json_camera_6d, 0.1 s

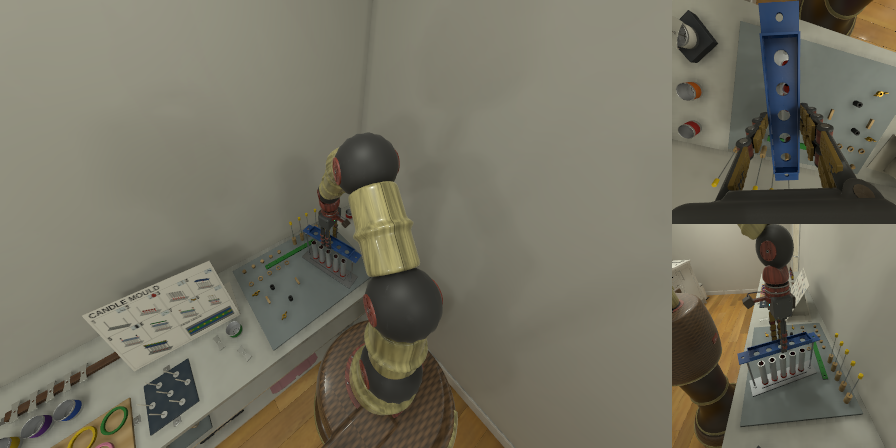R -24 69 1003, 0 65 76, -59 61 -53, 49. Base. Camera 1057, 0 -65 -76
{"arm": {"position": [-0.024, 0.069, 1.003], "rotation": [0.810, 0.443, -0.385, -0.587, 0.614, -0.528], "gripper": 0.049}, "base": [0.000, 0.000, 0.000]}

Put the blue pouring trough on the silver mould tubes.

{"arm": {"position": [-0.036, 0.074, 1.003], "rotation": [0.810, 0.444, -0.382, -0.586, 0.613, -0.530], "gripper": 0.043}, "base": [0.000, 0.000, 0.000]}
